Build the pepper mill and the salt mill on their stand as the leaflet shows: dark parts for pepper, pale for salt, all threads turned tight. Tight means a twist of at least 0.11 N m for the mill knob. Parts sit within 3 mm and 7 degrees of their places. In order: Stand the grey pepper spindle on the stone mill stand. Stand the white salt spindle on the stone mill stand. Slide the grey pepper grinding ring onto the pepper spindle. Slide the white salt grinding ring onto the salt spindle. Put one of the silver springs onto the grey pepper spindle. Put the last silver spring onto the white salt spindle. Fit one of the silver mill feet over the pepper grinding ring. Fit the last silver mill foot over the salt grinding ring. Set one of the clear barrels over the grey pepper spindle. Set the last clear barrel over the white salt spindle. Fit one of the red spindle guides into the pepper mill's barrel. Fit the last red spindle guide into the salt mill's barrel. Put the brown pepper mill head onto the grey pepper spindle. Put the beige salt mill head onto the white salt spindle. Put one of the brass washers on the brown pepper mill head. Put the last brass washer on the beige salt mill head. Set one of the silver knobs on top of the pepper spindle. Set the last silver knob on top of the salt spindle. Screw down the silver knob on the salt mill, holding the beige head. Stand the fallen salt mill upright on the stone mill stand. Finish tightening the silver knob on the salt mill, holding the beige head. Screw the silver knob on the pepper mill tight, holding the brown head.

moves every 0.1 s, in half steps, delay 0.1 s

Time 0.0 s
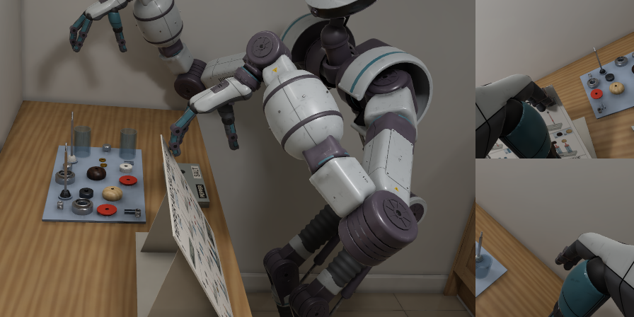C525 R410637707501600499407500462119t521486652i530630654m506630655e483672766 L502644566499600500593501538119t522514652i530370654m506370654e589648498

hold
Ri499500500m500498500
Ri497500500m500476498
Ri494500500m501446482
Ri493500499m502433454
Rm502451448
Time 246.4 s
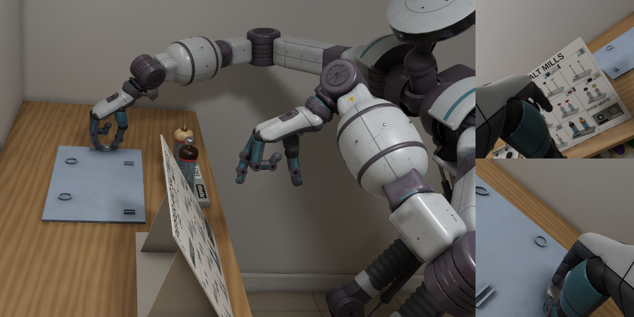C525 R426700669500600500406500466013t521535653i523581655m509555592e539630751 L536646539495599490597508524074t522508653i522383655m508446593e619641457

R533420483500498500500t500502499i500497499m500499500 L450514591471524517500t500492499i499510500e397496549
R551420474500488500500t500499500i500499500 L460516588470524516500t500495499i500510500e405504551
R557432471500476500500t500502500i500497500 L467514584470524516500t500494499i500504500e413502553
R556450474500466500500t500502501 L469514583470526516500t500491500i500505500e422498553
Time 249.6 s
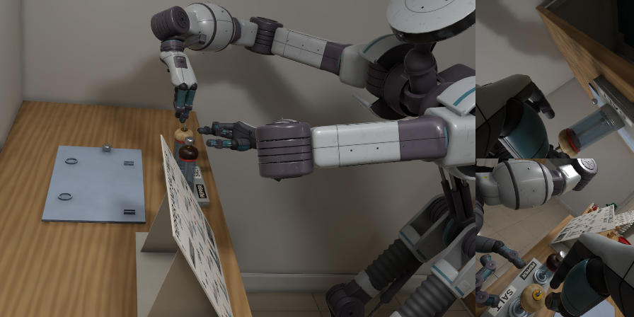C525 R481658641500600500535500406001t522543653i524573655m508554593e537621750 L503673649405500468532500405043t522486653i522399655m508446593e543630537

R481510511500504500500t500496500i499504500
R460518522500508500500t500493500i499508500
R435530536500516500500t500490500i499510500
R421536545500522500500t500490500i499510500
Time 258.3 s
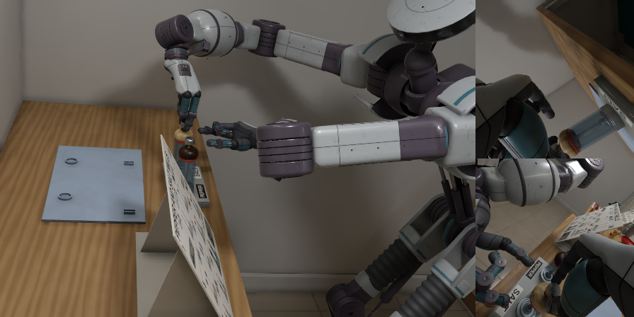C525 R484664643500600500534500406009t522538653i523580654m509556579e540623753 L503673649405500468532500405043t522486653i522399655m508446593e543630537

hold
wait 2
Rt501505499i501494499 L489500495500506500500e506502479
Rt500502500i500498500 L479500489500512500500e514504455
R500500500t500499500i500501500 L472498484500516500500e519504440
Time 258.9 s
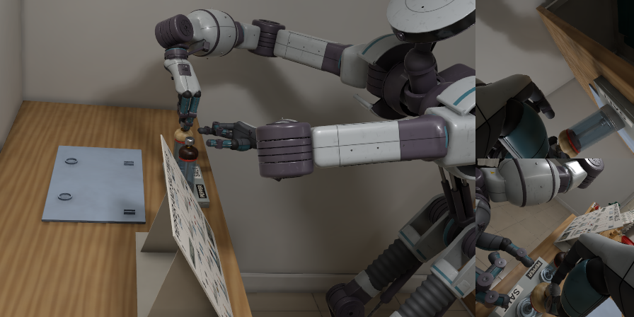C525 R484664643500600500535500406009t522538653i523580655m509556579e540623753 L502673649405500469531500405043t522486653i522399655m508446593e544630536

L472498484500518500500e520502443
Rt500499500i500501500 L466498483500514500500e516494454
Ri500501500 L459500484e510488467
Rt500497500i499504500 L457498487e505486480
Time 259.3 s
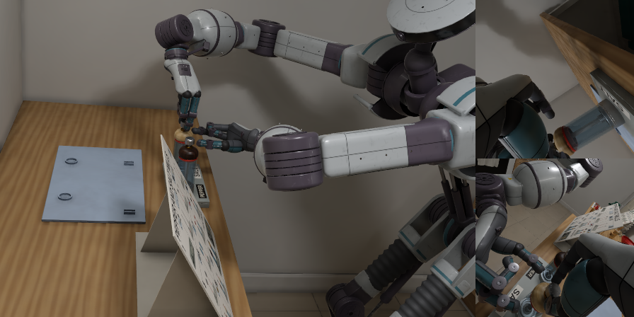C525 R484664643500600500535500406012t522537653i523581655m509556579e540623753 L496673646402500479521500402043t522486653i522399655m508446593e547631525

Rt500497500 L462500492
Rt500496500i500502500m500499502 L470498494
Rt500497500m500499507 L476500495
Rm500498509
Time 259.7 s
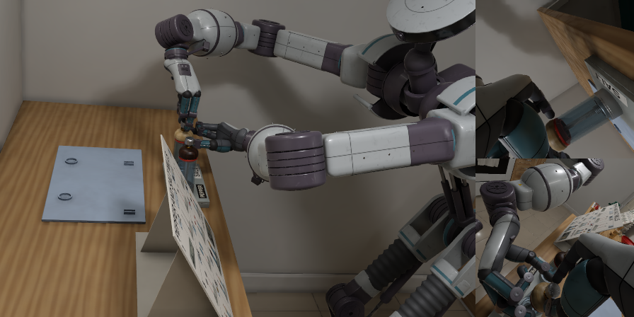C525 R484664643500600500535500406016t521533653i523585655m509556579e540623753 L488673644402500480520500402043t522486653i522399655m508446593e548629523

Rm500499509 L496500500
Rt500499500m500500503
Ri499500500m500500503
Rm500500503
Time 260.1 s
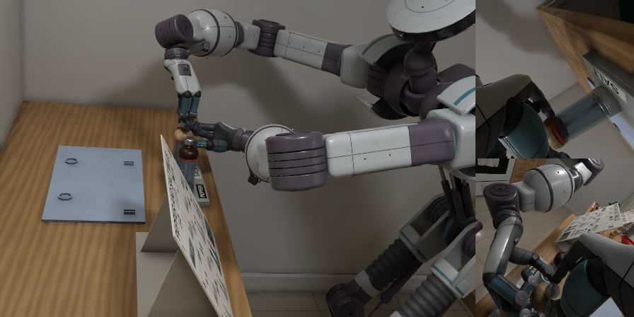C525 R484664643500600500535500406017t521532653i523585655m509554589e540623753 L487673644402500480520500402043t522486653i522399655m508446593e548629523

Rm500500503 Lt500496500i500503500
Rm500501502 Lt500493500i500507500
Lt499490500i500510500
Lt500489500i501511500
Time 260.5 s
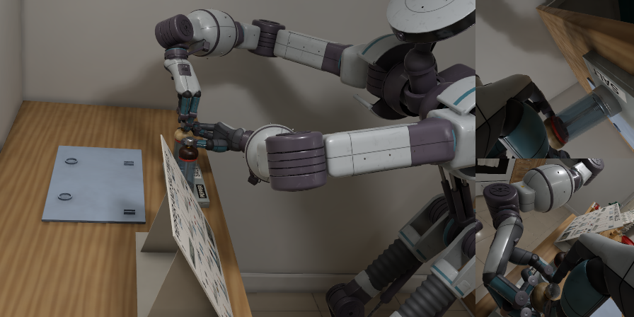C525 R484664643500600500535500406018t521531653i522585655m509554592e540623753 L487673644402500480520500402037t522482653i522403655m508446593e548629523

Lt500490500i501511500
Lt500497499i500506499
Lt501485497i502518496m500500497
Lt502473493i504529492m500501496
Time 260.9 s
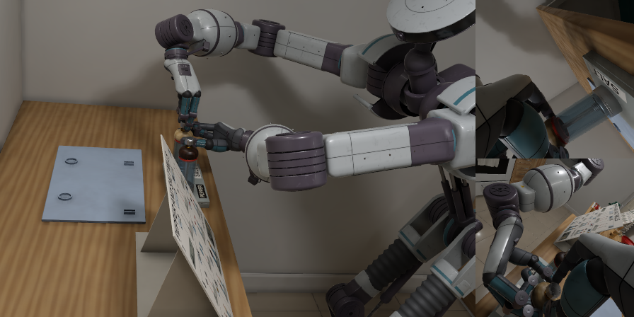C525 R484664643500600500535500406018t521531653i522585655m509554593e540623753 L487673644402500480520500402030t521478654i522408655m508446593e548629523

Lt503468492i505531491
Lt503466491i505533490m500500496
Lm501500496
Lm501500496
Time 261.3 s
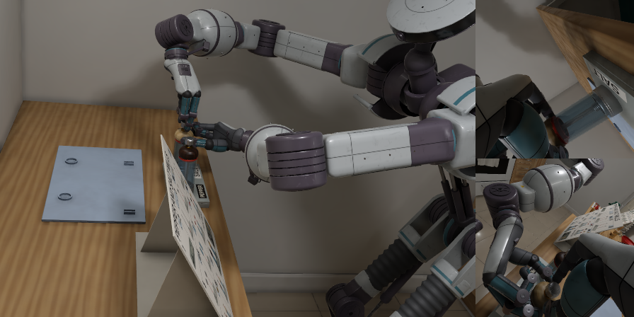C525 R484664643500600500535500406018t521531653i522585655m509554593e540623753 L487673644402500480520500402028t521476653i522410654m508446587e548629523

Lm500500496
hold
R498498504 Lm500500496
R496496507
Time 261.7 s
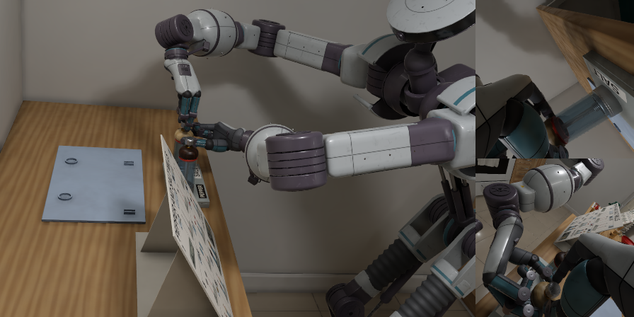C525 R484664643500600500535500406018t521531653i522585655m509554593e540623753 L487673644402500480520500402028t521476653i522409654m509446583e548629523

R497494510
R496494512 Lm500499498
R494494508
R488496505
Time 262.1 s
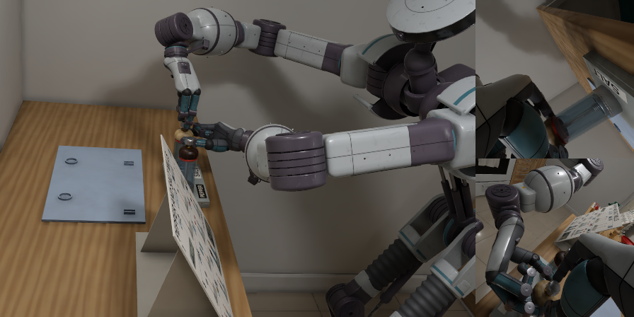C525 R484663645500600500535500406020t521531653i522588655m509554593e541623753 L487673644402500480520500402028t521476653i522409655m509446580e548629523

R487498503i501496499 Lm500498499
R486500502i501495499
R487500503i501494499
R487500503i501493499
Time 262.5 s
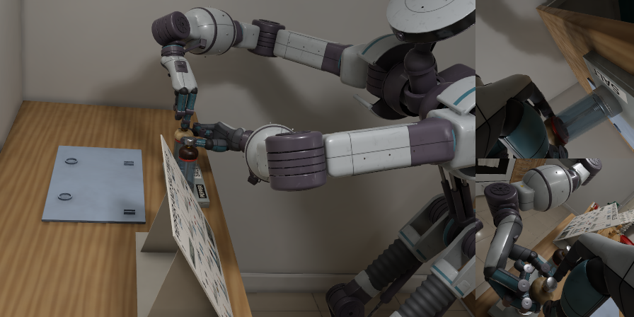C525 R481663645500600500535500406020t521531653i522589655m509554593e540623753 L487673644402500480520500402029t521475653i522409655m509444578e548629523

R488500505i501492499
R491500509
R493500510i501492498
R494500513 L497500496500500500500
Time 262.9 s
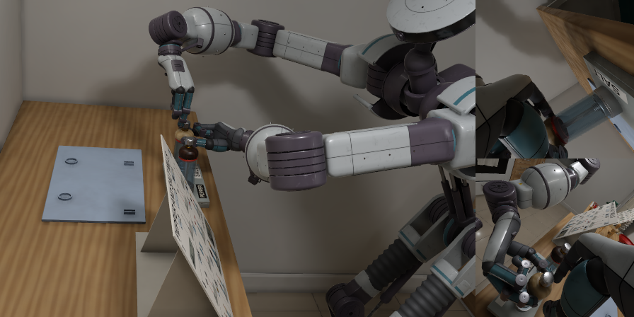C525 R479663646500600500534500406019t521531653i522587655m509554593e539623752 L487673644402500480520500402029t521475653i522409654m509444578e548629523

R492500512
R495500511
R499500511i500496500
R503500513i500498500
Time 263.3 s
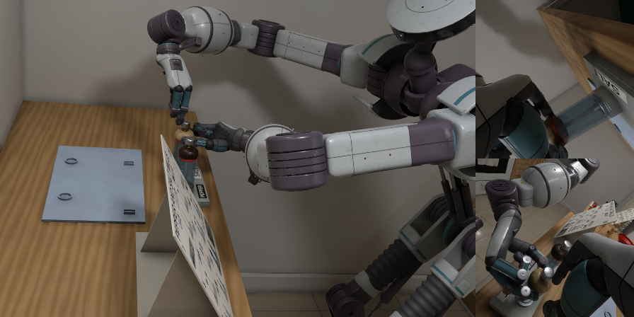C525 R478662648500600500534500406017t521531653i523582654m509554593e540623752 L487673644402500480520500402029t521475653i522409654m509444578e548629523

R504500513i500500501
R504502513
R505502512i499502501
R506504510i499502500
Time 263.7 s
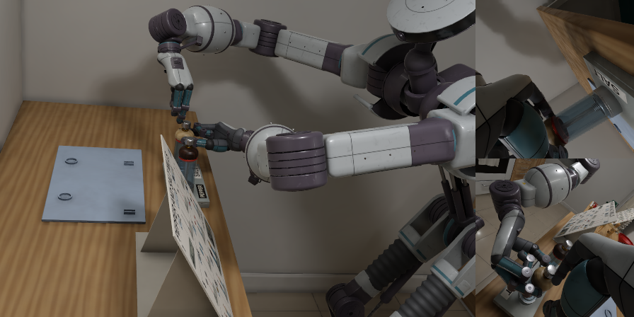C525 R478662651500600500534500406016t521531653i523581654m509554593e541623754 L487673644402500480520500402029t521475653i522409654m509444578e548629522

R510502507i499503500
R513502506i499503500 L498502499
R513502505i499504500
R513502505i499505501
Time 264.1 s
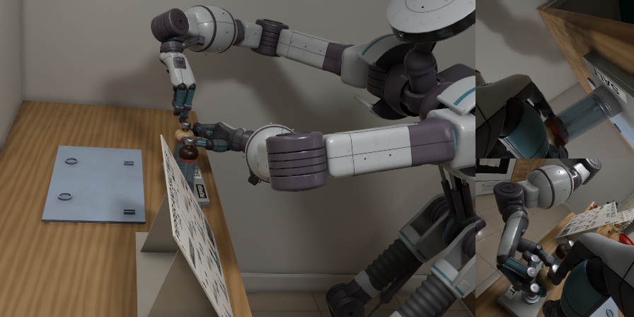C525 R480662652500600500534500406017t521531653i523582654m509554593e543623755 L487673644402500480520500402029t521476653i522409654m509444578e548629522

R512502504i499506501
R512504499i499507501
R512504495
R513504493i499507501
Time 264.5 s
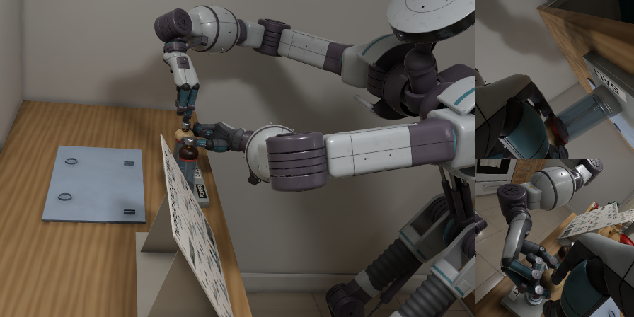C525 R483662653500600500534500406017t521531653i523582654m509554593e545623757 L487673644402500480520500402029t521476653i522410654m509444578e548629522

R513502493i499508501
R513502493
R509502491i498508501e500494500
R506502487i498508501e498494499
